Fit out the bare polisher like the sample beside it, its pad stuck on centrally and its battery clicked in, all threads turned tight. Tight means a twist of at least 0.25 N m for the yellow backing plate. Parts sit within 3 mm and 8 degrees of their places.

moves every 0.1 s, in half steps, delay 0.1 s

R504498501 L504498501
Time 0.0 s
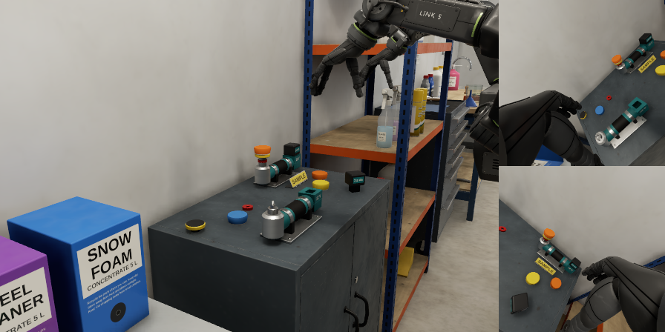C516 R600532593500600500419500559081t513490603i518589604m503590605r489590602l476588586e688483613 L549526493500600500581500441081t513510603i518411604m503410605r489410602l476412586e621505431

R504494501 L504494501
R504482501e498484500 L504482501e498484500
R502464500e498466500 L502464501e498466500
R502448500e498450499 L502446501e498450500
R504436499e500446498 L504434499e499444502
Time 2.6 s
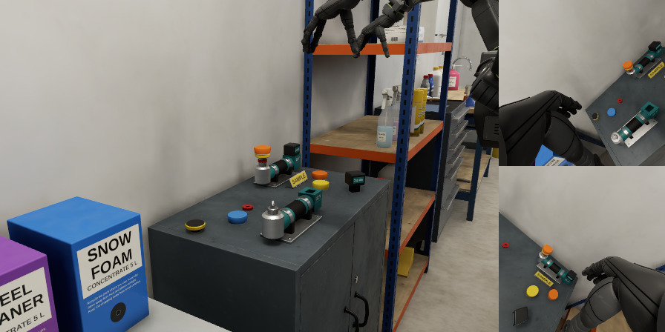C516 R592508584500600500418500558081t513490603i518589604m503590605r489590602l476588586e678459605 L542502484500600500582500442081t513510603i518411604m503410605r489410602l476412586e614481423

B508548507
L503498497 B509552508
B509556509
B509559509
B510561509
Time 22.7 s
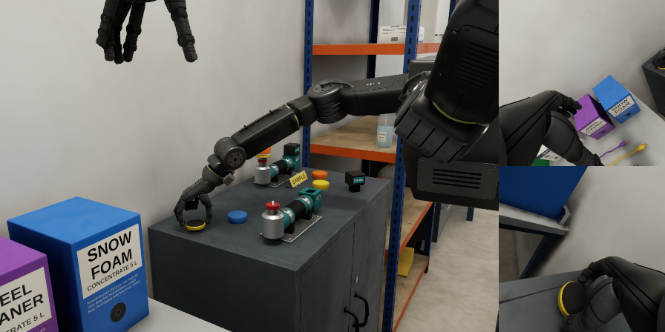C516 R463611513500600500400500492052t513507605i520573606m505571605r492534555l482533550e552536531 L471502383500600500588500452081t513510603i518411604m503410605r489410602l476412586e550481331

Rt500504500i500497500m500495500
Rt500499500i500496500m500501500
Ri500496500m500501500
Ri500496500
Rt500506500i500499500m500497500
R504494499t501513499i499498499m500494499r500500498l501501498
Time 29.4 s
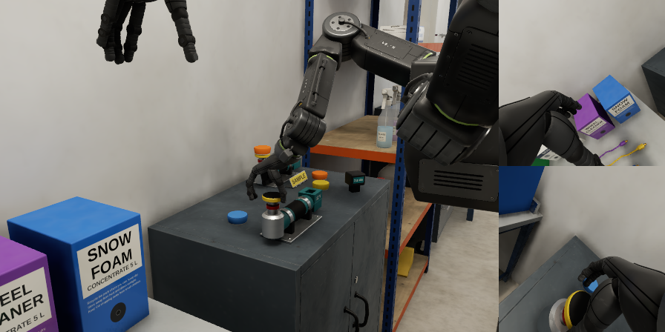C516 R507588491500600500414500551066t506495603i520573605m505572605r492535547l482535542e558497530 L471502382500600500588500452081t513510603i518411604m503410605r489410602l476412586e549482331

R469500545499450502500t501509501e545536564
R498500558499448502500t495510501e564536577
R526502557499448502500t488508501e575530576
R552504535500448500500t480502500e574532570
R568506505500446500500t482489500e560526550
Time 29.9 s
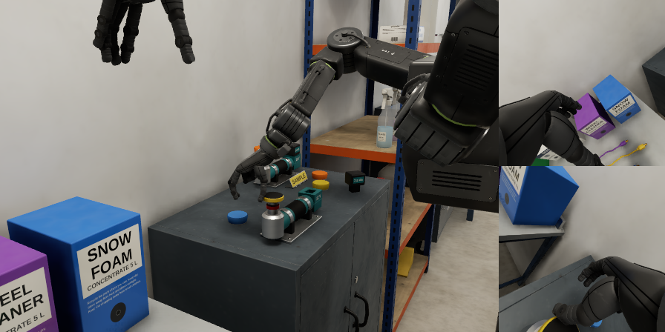C516 R500587498500600500401500513040t524520603i520573605m505572605r492535547l482535542e570506546 L470503382501600500588500452081t513510603i518411604m503410605r489410602l476412586e550481331

R565506462500446500500t487480500e528516524
R545504430499448502500t496480500e496502499
R512500416500448500500t501486500
R485500422500448500500t506493500
R461500450498448499500t509500501
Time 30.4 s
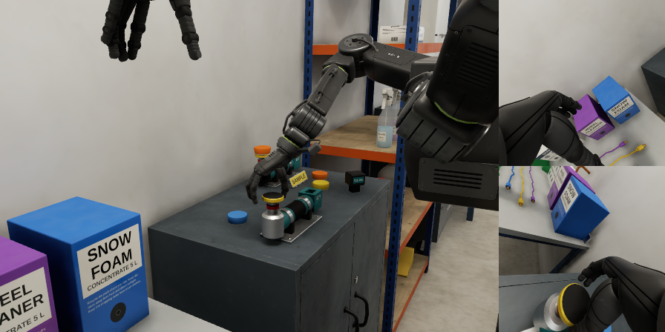C516 R510588491500600500403500477062t502498602i520573605m505572605r492535547l482535542e572507548 L472502384500600500588500452081t513510603i518411604m503410605r489410602l476412586e550482331

R450502480498450499500t506507501e464474461
R453502515498452499500t500511501e478472470
R460500540499454502500t493511500e496492492
R482500557499454504500t488508500e525534533
R509502564499452504500t483498501
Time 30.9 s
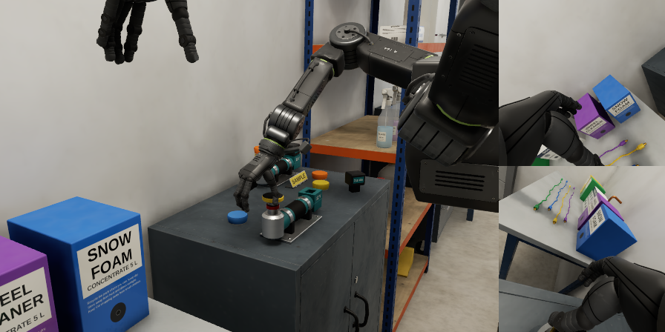C516 R502588484502600500418502443054t531506603i520573605m505572605r492535547l482535542e565502540 L471502382500600500588500452081t513510603i518411604m503410605r489410602l476412586e549482331

R548506547497448501500t485488501
R577506522497446501500t486482500
R572502498497458501500t493483499
R545498489t500490499
Rt504496500
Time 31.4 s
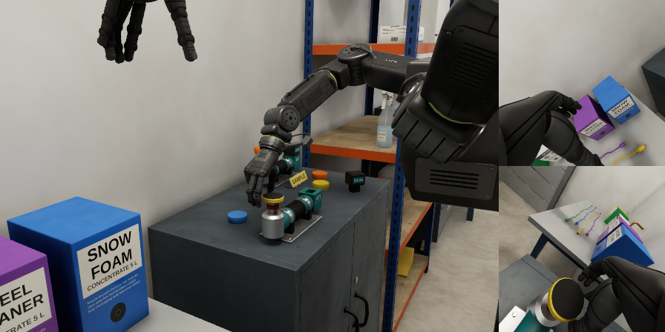C516 R509589492499600500443499418056t504504602i520573605m505572605r492535547l482535542e576514552 L471502385500600500588500452081t513510603i518411604m503410605r489410602l476412586e550482331

Rt507502502r500500501l500499501
Rt508505503
Rt508507502
R515500486500500500500t506508501
R527500460t505508501e485476487
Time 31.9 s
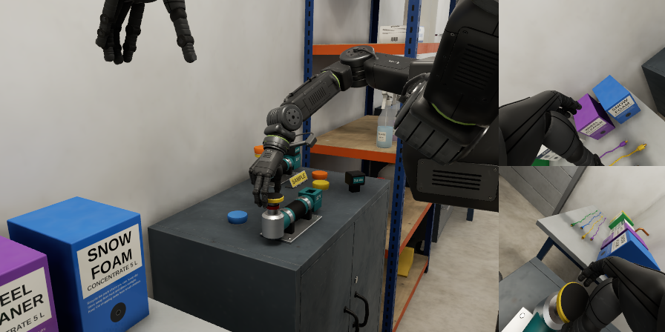C516 R510588491500600500446500416060t511500604i520573605m505572605r492535548l481534543e577515552 L471502383500600500588500452081t513510603i518411604m503410605r489410602l476412586e549482331

R521500441e470470476
R497500436t504510500
R464500453t501511500
R441500479t497511500
R437500514t494508500
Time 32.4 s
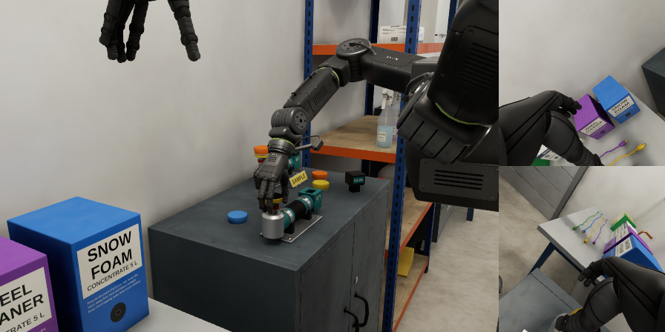C516 R511588481500600500446500416054t523506604i520573605m505572605r492535548l481534543e569512547 L471502383500600500588500452081t513510603i518411604m503410605r489410602l476412586e549482331

R446502544t492502500
R474502563t490496501
R503502570t489490501e535518528
R543498558t491485501
R575490536t496484500
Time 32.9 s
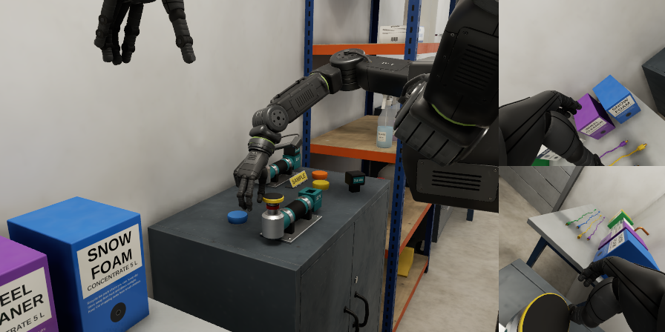C516 R502588488500600500446500416042t511519604i520573605m505572605r492535548l481534543e570517549 L470502383500600500588500452081t513510603i518411604m503410605r489410602l476412586e550481331

R571488514t500487499
R545490504t504491499
R515496498t505499500m500501500r500500501l500500501
Rt504503501r500499503l501498502
Rt503504501l501499504
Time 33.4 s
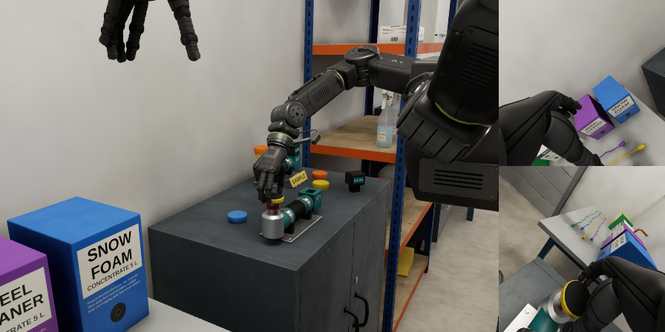C516 R513587493499600500446499416059t510501603i520573605m505572605r492535548l481534543e579515554 L471502383500600500588500452081t513510603i518411604m503410605r489410602l476412586e550482331

Rr500498503
Rr500499505l500500502
Rl500500501
R504498501l500500501
Rl500500501
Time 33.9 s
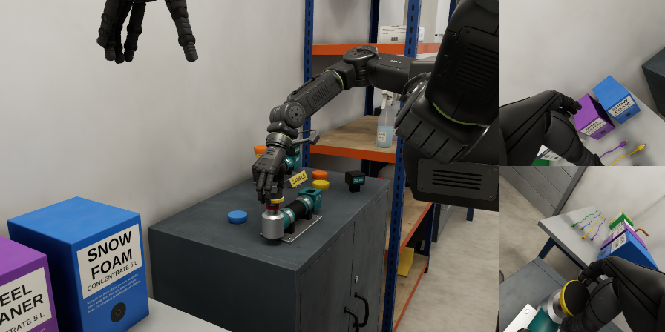C516 R513587493500600500446500416056t512505604i520573605m506573605r492533554l482533547e579515554 L471502383500600500588500452081t513510603i518411604m503410605r489410602l476412586e550482331

Rl500500501
Rl500500502
hold
hold
Rt500505500i500495500m500496500
Rt500506500i500494500m500495500
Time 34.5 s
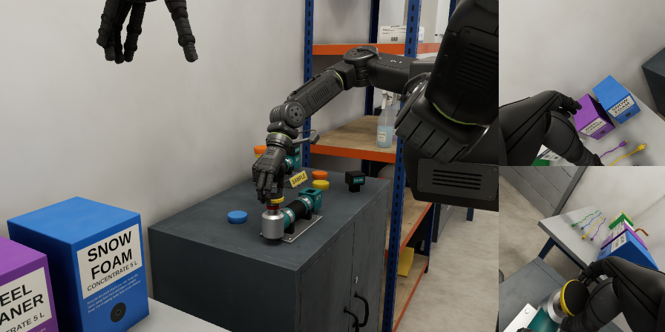C516 R513587493500600500446500416056t512505604i520573605m506573605r492533555l482533550e579515554 L471502383500600500588500452081t513510603i518411604m503410605r489410602l476412586e550482331

Rt500506500i500494500
Rt500501500i500499500m500495500
Rt500509500i499496500m500497500
Rt501522497i499490499m500491499r500500498l501500498
Rt502533492i499484498m499486497
Rr500500497
R502500501500508500500t503533491i498482497m499484496l500500498
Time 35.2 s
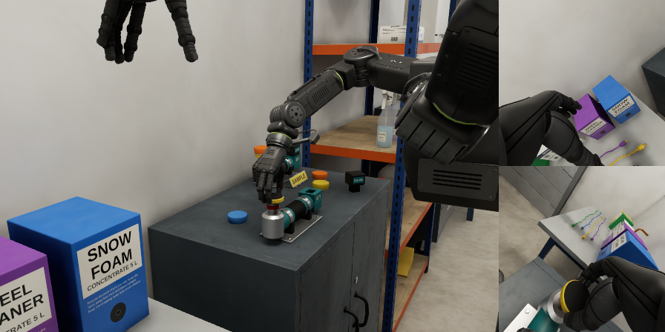C516 R513587493500600500446500416045t513511604i520568605m505569605r492533553l482533548e579515554 L471502383500600500588500452081t513510603i518411604m503410605r489410602l476412586e550482331

R502500501500530500500r500500498
R504500501503554499500r500500498l500500498e499462491
R504500501500568500500t502532491r500500498l500500498e508480501
R504500499500574500500
R504500501499576502500r500500498l500501498
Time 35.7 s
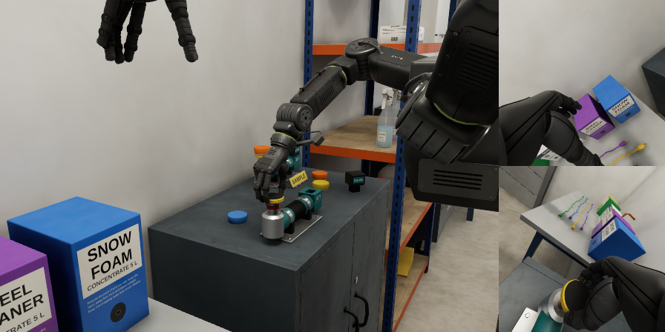C516 R513587493500600501427501432044t513511605i520568605m505569605r492533550l482533546e580510553 L471502383500600500588500452081t513510603i518411604m503410605r489410602l476412586e550482331

R502500501499578502500
R501500503499578502500
R501500503499578502500m500483496r499501499l500501499
R501500503500576500500e470526488
R501500503500576500500e455508475
